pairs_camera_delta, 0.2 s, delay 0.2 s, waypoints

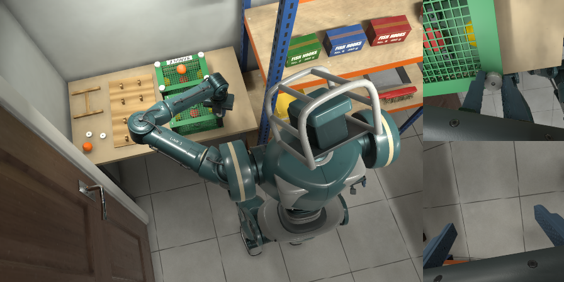R 682 233 1786, 36 56 75, -91 38 16, 110. L 31 -113 1448, 5 39 92, 98 14 -12, 24. Base. Camera 2205, -5 -39 -92

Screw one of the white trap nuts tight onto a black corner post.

R: position x=+0 y=+0 z=+0 | L: position x=-1 y=+0 z=-1 rotation rx=-0.7 ry=-5.5 rz=-13.0 grip=+10 | base forward=+0 left=+0 turn_left=+0.0
